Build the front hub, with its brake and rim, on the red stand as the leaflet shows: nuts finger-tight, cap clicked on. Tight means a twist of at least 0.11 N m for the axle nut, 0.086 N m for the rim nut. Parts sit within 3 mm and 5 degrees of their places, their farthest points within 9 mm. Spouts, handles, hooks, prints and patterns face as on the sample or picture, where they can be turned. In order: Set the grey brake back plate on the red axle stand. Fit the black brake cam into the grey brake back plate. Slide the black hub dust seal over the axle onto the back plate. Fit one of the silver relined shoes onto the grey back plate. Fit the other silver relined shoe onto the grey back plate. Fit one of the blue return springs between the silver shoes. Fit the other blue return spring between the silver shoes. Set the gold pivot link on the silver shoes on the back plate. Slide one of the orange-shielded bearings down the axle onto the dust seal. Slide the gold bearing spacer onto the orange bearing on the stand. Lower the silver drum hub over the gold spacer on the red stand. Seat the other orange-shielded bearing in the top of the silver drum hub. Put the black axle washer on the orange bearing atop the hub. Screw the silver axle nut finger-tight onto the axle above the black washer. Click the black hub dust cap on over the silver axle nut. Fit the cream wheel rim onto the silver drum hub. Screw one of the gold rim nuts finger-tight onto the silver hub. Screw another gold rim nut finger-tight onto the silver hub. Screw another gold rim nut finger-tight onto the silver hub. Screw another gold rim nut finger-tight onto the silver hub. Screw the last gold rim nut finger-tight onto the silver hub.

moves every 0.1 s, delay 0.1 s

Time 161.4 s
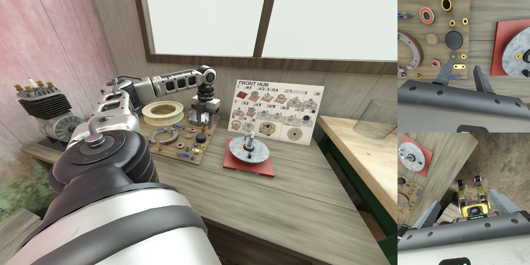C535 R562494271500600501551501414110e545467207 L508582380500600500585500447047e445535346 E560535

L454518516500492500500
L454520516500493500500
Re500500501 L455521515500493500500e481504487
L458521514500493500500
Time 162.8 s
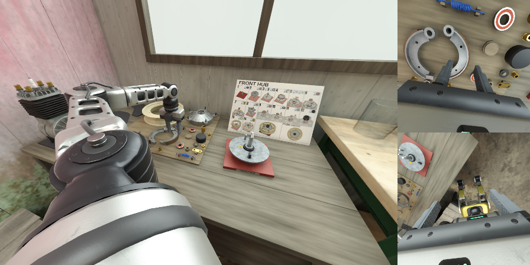C535 R562494271500600501551501414110e545467207 L469600393500600500594500467047e428536335 E560535

L500522501501500500500
L500524501
L500518500
L500510500
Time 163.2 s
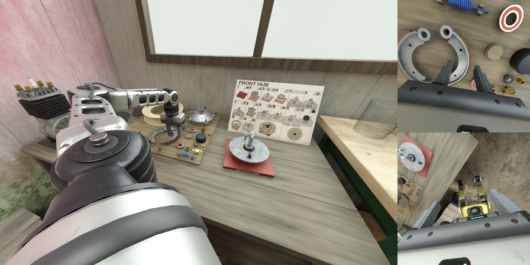C535 R562494271500600501551501414110e545467207 L469605394500600500594500467047e429536336 E560535

hold
hold
L500500499500500501460
L500500499500500501460
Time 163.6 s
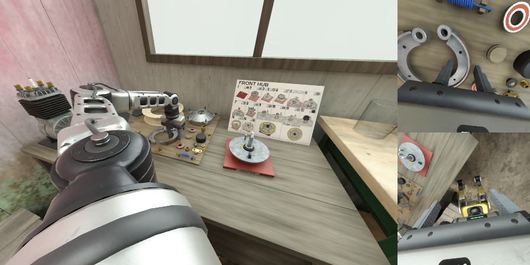C535 R562494271500600501551501414110e545467207 L469609394500600501594500467047e429536336 E560535

L500500500500500500460
L500500500500500500490
L500500500500500500490
L501500500500501500490
L501498500
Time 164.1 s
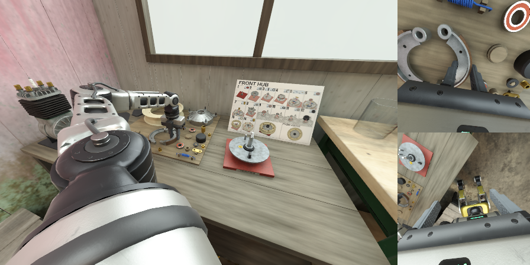C535 R562494271500600501551501414110e545467207 L469609394499600501595501467028e429536336 E560535

L500492500
L501485500
L508479498500499500500
L516475495
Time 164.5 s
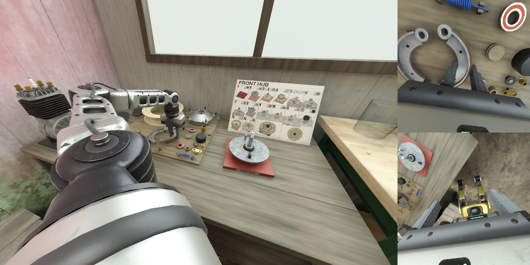C535 R562494271500600501551501414110e545467207 L470606393499600501594501466028e429536336 E560535

L528472491
L538471487500499500500
L545472485
L546475485500499500500
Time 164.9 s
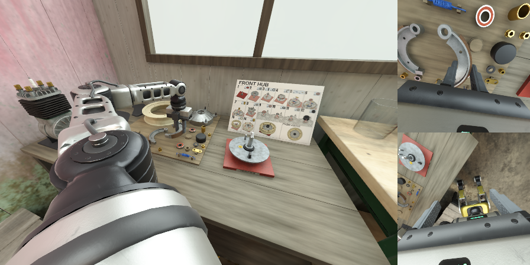C535 R562494271500600500551500414110e545467207 L481595390499600501595501468028e431535338 E560535

L547477485
L548478484500499499500
L548480484
L548481484499499500500
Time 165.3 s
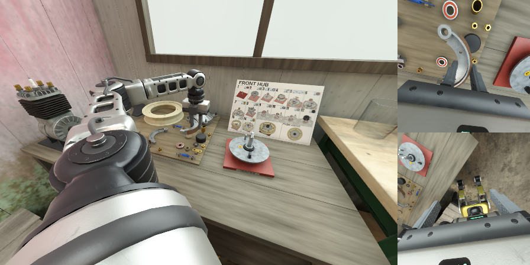C535 R562494271500600500551500414110e545467207 L501585383500600501595501469028e441535343 E560535

L549481484499498500500e536494513
L549482484e538492511
L549483484e540491510
L550485484501499500500e542493508
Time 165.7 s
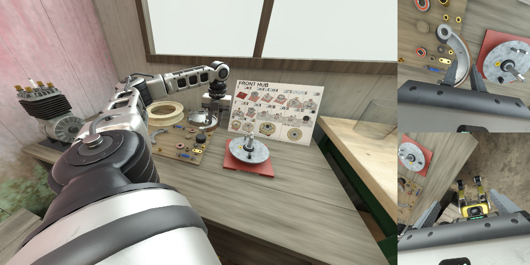C535 R562494271500600500551500414110e545467207 L519578377500600500596500471028e456533349 E560535

L550486483e543491505
L550489483500499500500
L551492483500499499500
L551499483500499499500
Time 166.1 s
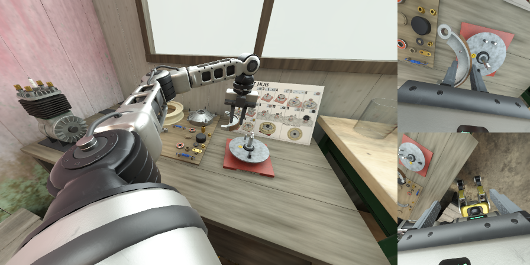C535 R562493271500600501551501414110e545467207 L543571369499600500596501472028e474529352 E560535

L547511484500499500500
L543523486500499500500
L535533489
L526537491500499499500
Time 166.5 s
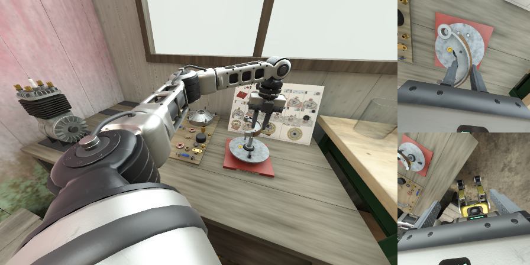C535 R562493271500600501551500414110e545467207 L563575363499600500597501474028e493529349 E560535

L516532495
L509522497e508507498
L504511499e505501498
hold
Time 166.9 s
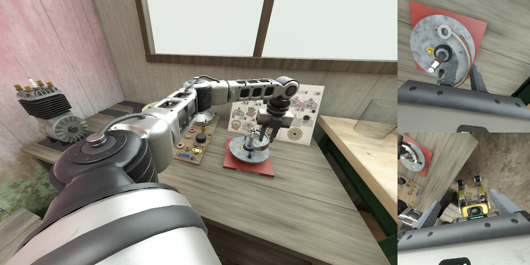C535 R562494271500600500551500414110e545467207 L571588360500600500597500475028e500535347 E560535

hold
hold
L499500500
L499502500501500501500
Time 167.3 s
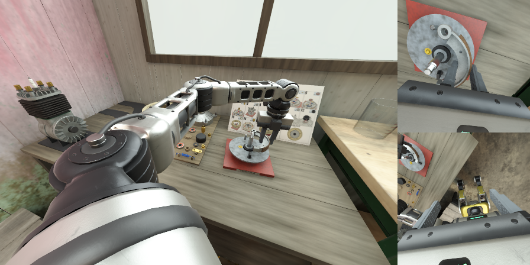C535 R562494271500600501551501414110e545467207 L571589360500600500597500475028e500535347 E560535

L499507500
L499512500
L500514500
L500513500
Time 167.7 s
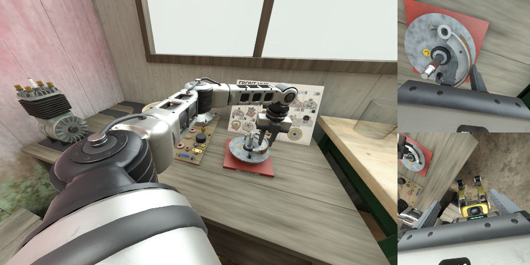C535 R562494271500600501551501414110e545467207 L571593360499600501597501475028e500536347 E560535

L500513500
L500513500
L500508500
hold
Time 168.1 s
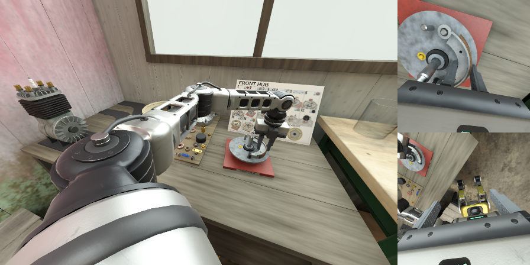C535 R562494271500600501551501414110e545467207 L571598360499600501597501475028e501538347 E560535

hold
L500501500500500500510
L500501500500500500508
hold
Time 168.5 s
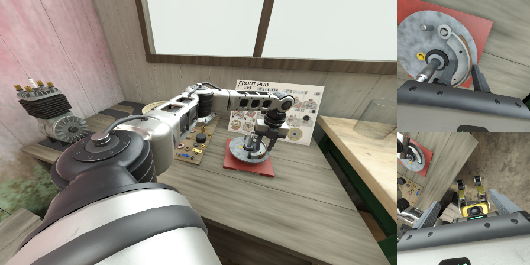C535 R562494271500600501551501414110e545467207 L571599360499600501597501475038e501539347 E560535

hold
L500489500
L500470500
L500455500
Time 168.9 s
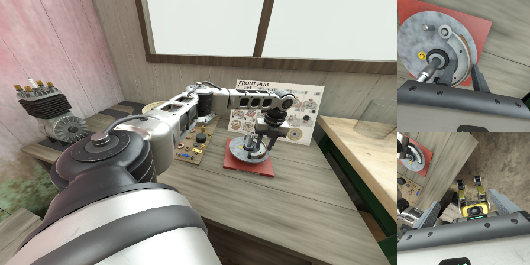C535 R562494271500600501551501414110e545467207 L571597360499600501597501475036e501538347 E560535

L500451500e501477499
L495459501500500500510
L484472504
L470484510
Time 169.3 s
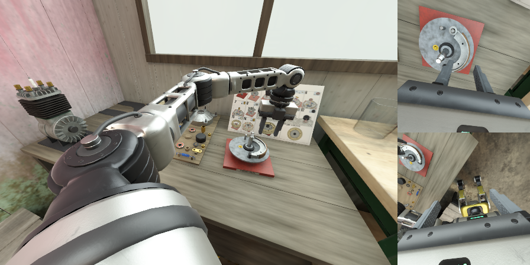C535 R562493271500600501551501414110e545467207 L569577360499600501597501475046e500530347 E560535

L456491514
L449494516499501500500
L446497517
L446500517500501500500
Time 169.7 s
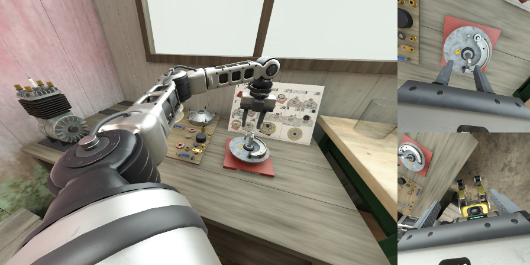C535 R562493271500600501551501414110e545467207 L551573366500600500597501474046e484529351 E560535

L446503517500501501500
L446505516500501501500
L446507516500501500500
L446508517500501500500
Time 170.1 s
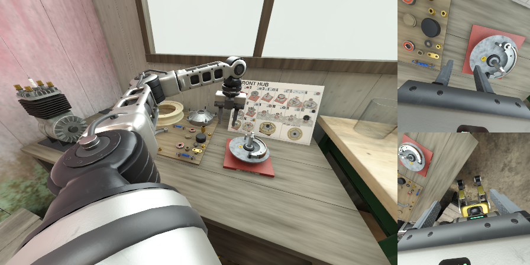C535 R562493271500600501551501414110e545467207 L528574373500600501596501473046e463532351 E560535

L446508517
L447509517500501501500
L447511516500502500500
L448512516
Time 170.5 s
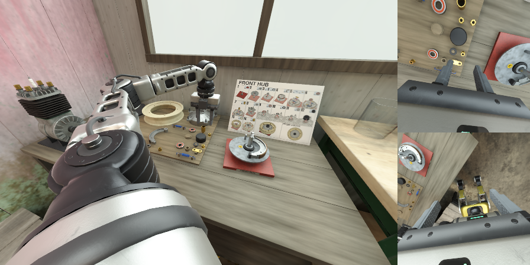C535 R562493271500600501551501414110e545467207 L505578380500600501596501471046e445534346 E560535

L447513516
L448514517500501501500
Re500499500 L448514516e478505484
L448515516500501500500
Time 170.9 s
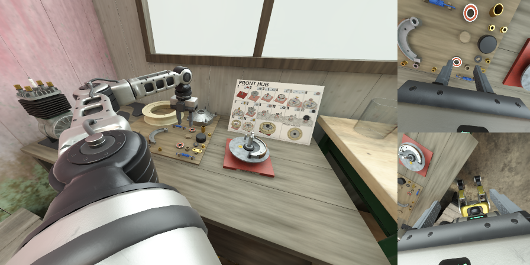C535 R562493271500600501551501414110e545467207 L482584387499600500595501469046e432535338 E560535

L448516516
L448517516
L449518516500501501500
L450518516
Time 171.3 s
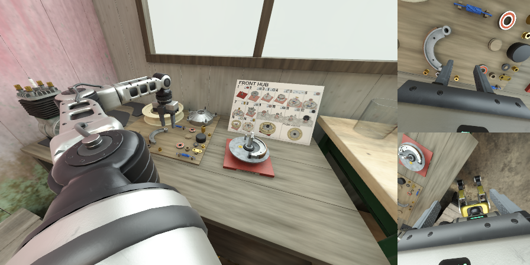C535 R562494271500600501551501414110e545467207 L460591394500600500595500469046e425537332 E560535

L452518515500501500500
L459516512
L470512509
L482507506
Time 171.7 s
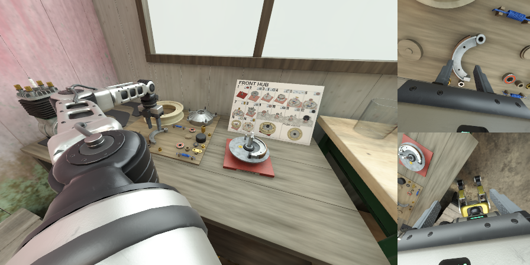C535 R562494271500600501551501414110e545467207 L441598400500600500595500468046e423537330 E560535

L493503503
hold
hold
L500500500500501500500
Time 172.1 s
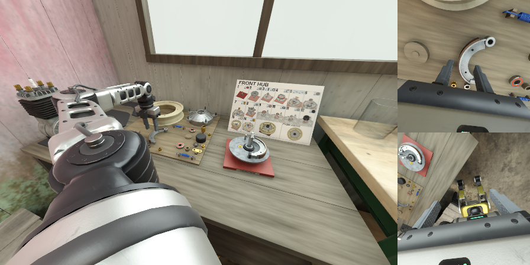C535 R562494271500600501551501414110e545467207 L438600401500600500595500467046e423537331 E560535

L500500500
L500506500
L500516499e501505500
L500522500
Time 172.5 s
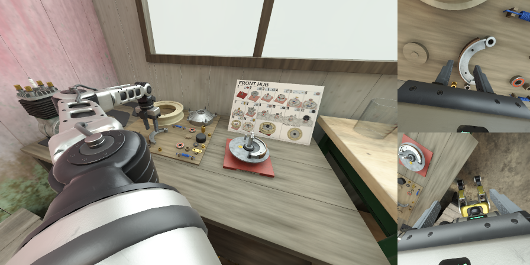C535 R562494271500600501551501414110e545467207 L438601401500600500594500467046e423537331 E560535

L500521500
L500514500
L500506500
hold
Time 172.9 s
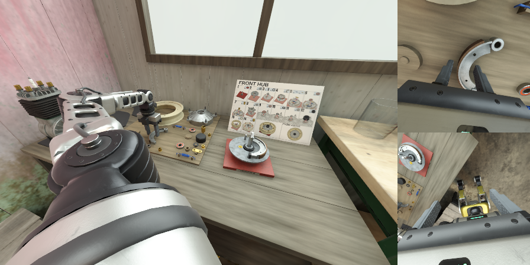C535 R562494271500600501551501414110e545467207 L438609401500600500594500467046e424538332 E560535

hold
L501500500500500500460
L500500500500500500460
L500500500500500500472
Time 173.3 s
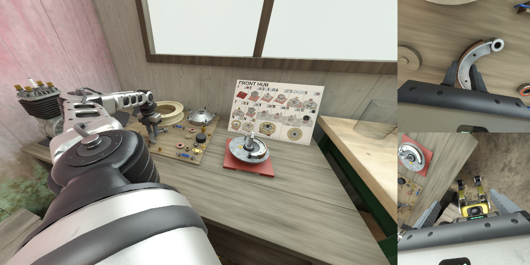C535 R562494271500600501551501414110e545467207 L438609401500600500594500467028e424538332 E560535

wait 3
L500499500
L500492500
L502485499
L509481497
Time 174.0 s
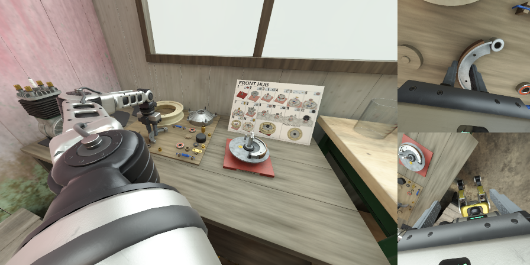C535 R562494271500600500551500414110e545467207 L438608401500600500594500467028e424538332 E560535

L519481494
L533481489
L544482485500499500500
L549483484
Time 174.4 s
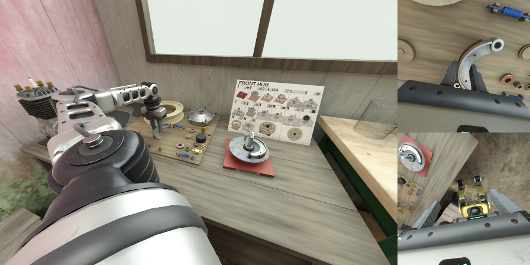C535 R562494271500600500551500414110e545467207 L446600398500600500594500467028e423537330 E560535

L551484484500499500500
L551486484
L551488484499498499500
L551489484
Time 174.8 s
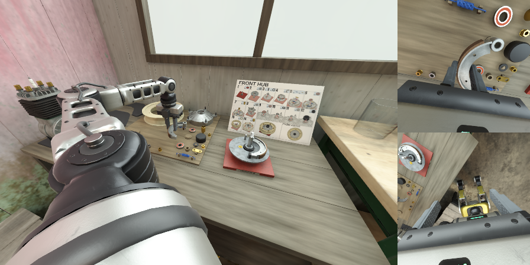C535 R562494271500600500551500414110e545467207 L470593391499600501595501468028e425536333 E560535

L551489484500499500500
L551490483500499500500
L552492483
L552493483500499499500
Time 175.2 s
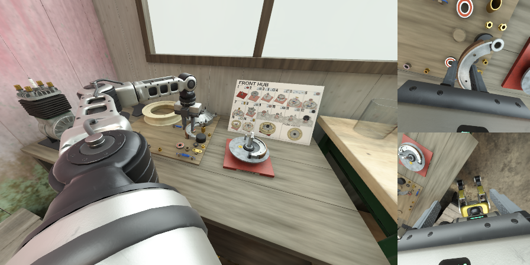C535 R562494271500600500551500414110e545467207 L492588383499600500596501471028e433535339 E560535

L552494484500499500500
L552495484500499500500
L552497483500498500500
Re500500501 L552499483e538495513
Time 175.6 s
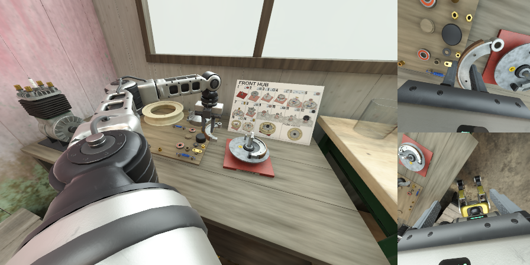C535 R562494271500600501551500414110e545467207 L511586377499600500596501472028e447535346 E560535

L551500483500499499500e541494511
L549500485500499499500e540495508
L545503486
L533506490
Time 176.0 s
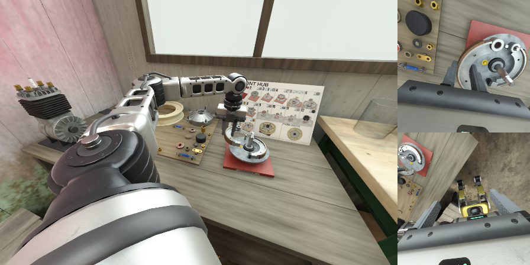C535 R562494271500600501551500414110e545467207 L535587370499600500597501474028e464533351 E560535

L519508494
L507505497
hold
L500499500
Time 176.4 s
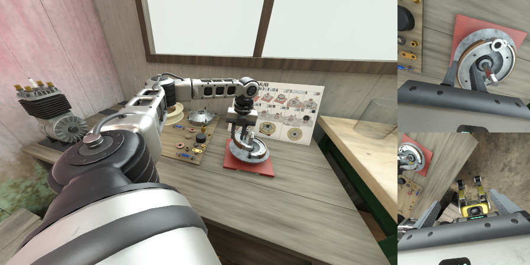C535 R562494271500600500551500414110e545467207 L543589367499600500597501474028e473533352 E560535

L500500500500499500500
L500500500
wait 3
L500501500
L500506500
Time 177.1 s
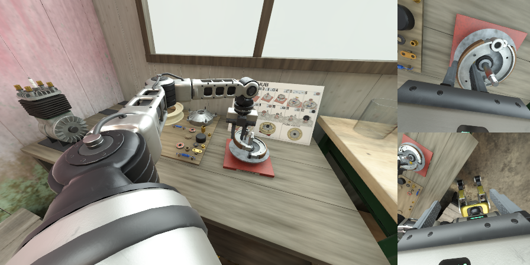C535 R562494271500600501551501414110e545467207 L543589367499600500597501475028e473533352 E560535

L500511500
L500514500
L500514500
L500513500
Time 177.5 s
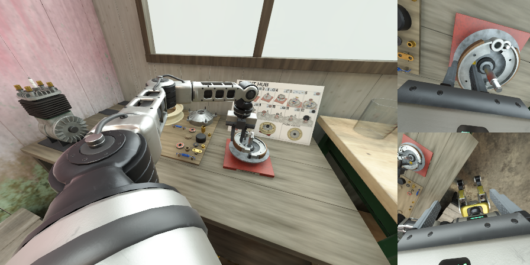C535 R562494271500600501551501414110e545467207 L543593367499600500597501475028e473535352 E560535

L500512500
L500508500
hold
hold
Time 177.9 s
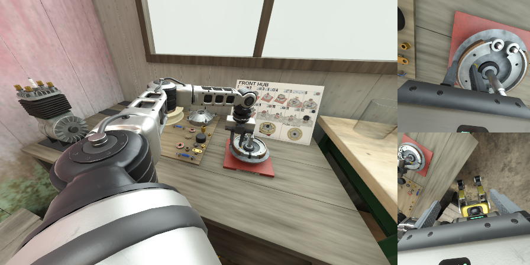C535 R562494271500600501551501414110e545467207 L543598367499600500597501475028e473536352 E560535

L500500499500500501510
L500500499500500501508
L500499500
L500490501
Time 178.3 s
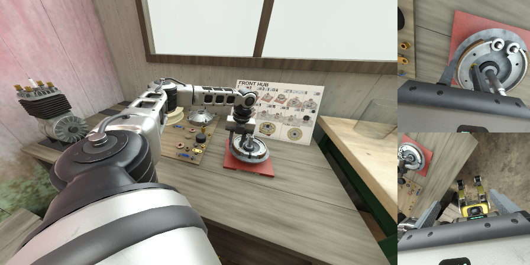C535 R562494271500600501551501414110e545467207 L543598367499600500597501475036e473536352 E560535

L499481500500501500493
L494479499500505500500
L488483498500510500500
L482487498500515500500
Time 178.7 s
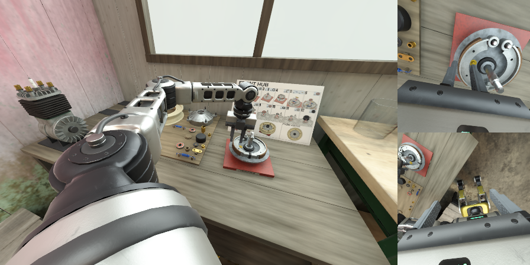C535 R562494271500600501551501414110e545467207 L542592367499600500596501472029e472535352 E560535

L478491497500518500500
L477494496500519500500
L477496496500519500500
L477497497500520500500
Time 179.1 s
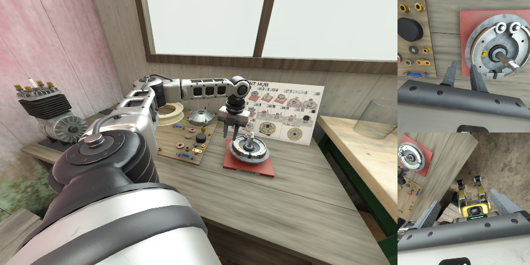C535 R562494271500600501551501414110e545467207 L533588366499600501586501449029e463534351 E560535

L477499497500520500500
L477501497499519500500
L477502497499519501500
L477502497500519501500
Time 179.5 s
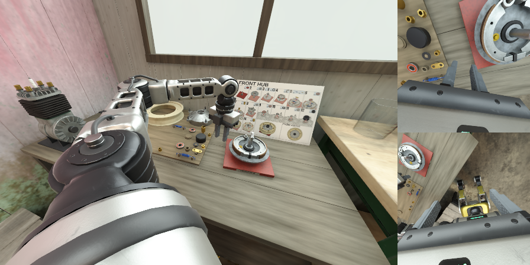C535 R562494271500600501551501414110e545467207 L524587364500600501568501427029e453535349 E560535

L477503496500519500500
L476504496500520500500
L476505497500520500500
L477505497500519500500
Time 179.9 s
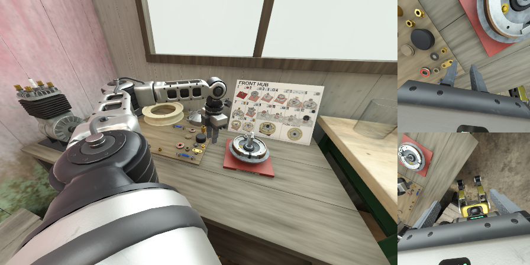C535 R562494271500600501551501414110e545467207 L514589363500600501544501410029e444535345 E560535

L477506497499519500500
L477508497499520501500
Re500500501 L477509497500520501500e481504487
L477510497500519500500
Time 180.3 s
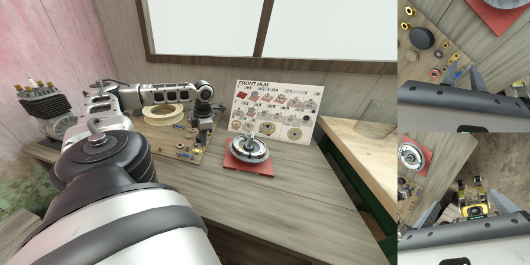C535 R562494271500600501551501414110e545467207 L504591361500600500517500401029e435535340 E560535

L477510496500519500500
L476512496500519500500
L477512497500519500500
L479512497500518500500
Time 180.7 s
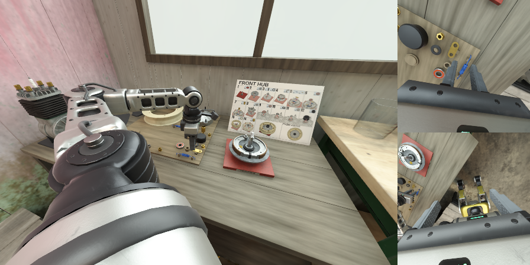C535 R562494271500600501551501414110e545467207 L495595360500600500492500400029e427536334 E560535

L482511497500516501500
L489507499500509500500
L496502500500503500500
L500500500
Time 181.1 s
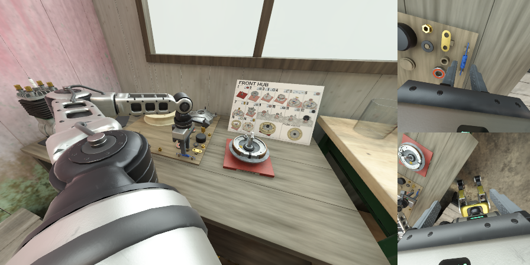C535 R562494271500600501551501414110e545467207 L486600359500600500467500405029e421536329 E560535

hold
hold
hold
L500508500
